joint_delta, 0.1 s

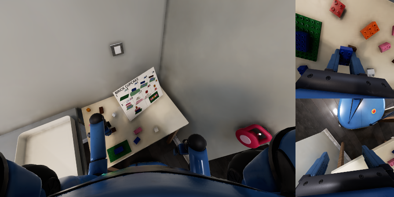R joints 4 -35 142 0 -107 -4, 216 -225 169, 0 0 -100, 0 100 0, 94. L joints 11 -5 104 0 -98 -69, 400 277 75, 0 0 -100, 85 53 1, 31. Torso joints 729. Base. Camera 103 -4 904, 58 -3 -82, -6 -100 0

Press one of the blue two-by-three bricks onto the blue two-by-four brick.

L434424571504499536469 B500500500
